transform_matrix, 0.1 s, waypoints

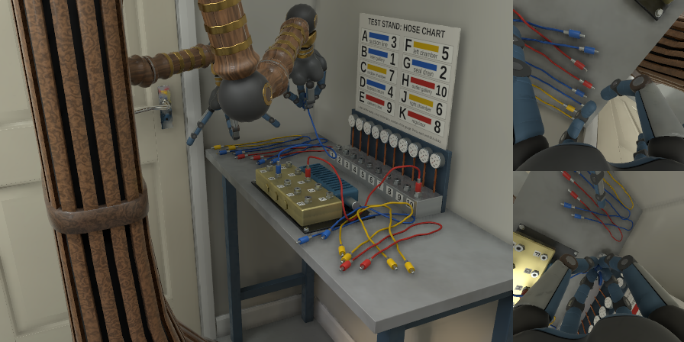R 534 181 1069, 25 39 -89, 96 -21 17, 8, tips 0 -14 179, 13 0 179, 1 13 179, -14 3 179. L 372 361 924, 10 -10 -99, -20 -98 8, 19, tips 0 19 163, 146 0 157, 0 -19 163, -146 0 157. Camera -202 -1204 1485, 35 86 -38, 92 -39 -3
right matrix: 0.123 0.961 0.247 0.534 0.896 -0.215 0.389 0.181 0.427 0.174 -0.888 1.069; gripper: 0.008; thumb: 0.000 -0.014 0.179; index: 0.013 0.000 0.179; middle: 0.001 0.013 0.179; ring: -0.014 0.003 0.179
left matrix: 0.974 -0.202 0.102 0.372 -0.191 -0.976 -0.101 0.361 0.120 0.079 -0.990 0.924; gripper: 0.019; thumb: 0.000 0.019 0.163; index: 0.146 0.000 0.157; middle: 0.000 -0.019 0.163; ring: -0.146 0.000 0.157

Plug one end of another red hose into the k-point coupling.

right matrix: 0.321 0.912 0.256 0.568 0.885 -0.385 0.262 0.185 0.338 0.143 -0.930 1.058; gripper: 0.000; thumb: 0.000 0.017 0.157; index: -0.028 0.000 0.144; middle: 0.000 -0.029 0.143; ring: 0.027 0.000 0.145
left matrix: 0.999 -0.038 0.026 0.370 -0.038 -0.999 -0.023 0.375 0.027 0.022 -0.999 0.901; index: 0.146 0.000 0.158; middle: 0.000 -0.020 0.163; ring: -0.146 0.000 0.158
